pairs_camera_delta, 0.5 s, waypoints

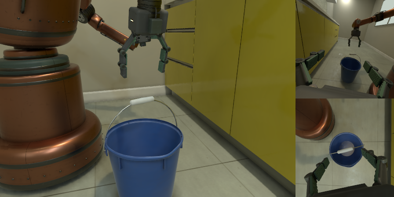R -14 -85 630, -9 85 52, 88 -18 44, 120. L 1 -295 1028, 24 41 -88, -97 20 -17, 138. Camera 612, -3 -95 -32

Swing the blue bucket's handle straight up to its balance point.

R: position x=+1 y=-13 z=-8 rotation rx=+0.1 ry=-0.1 rz=+0.2 | L: position x=+0 y=+0 z=+0
